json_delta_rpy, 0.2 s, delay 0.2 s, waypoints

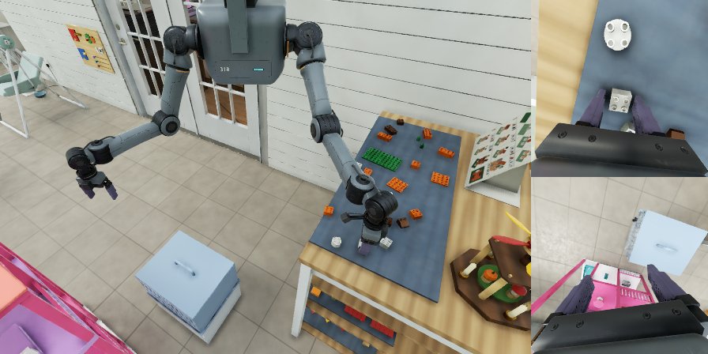R 415 -602 857, 0 0 -100, 0 100 0, 94. L 608 462 888, 0 1 -100, -96 27 0, 48. Base. Camera 1125 180 1698, -71 -7 -70, -8 100 -2

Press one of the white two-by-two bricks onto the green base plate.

{"right": {"position": {"x": 0.1, "y": 0.0, "z": 0.2}}, "left": {"position": {"x": -0.3, "y": -0.6, "z": 0.1}, "grip": 0.09}, "base": {"forward": 0.0, "left": 0.1, "turn_left": 0.0}}
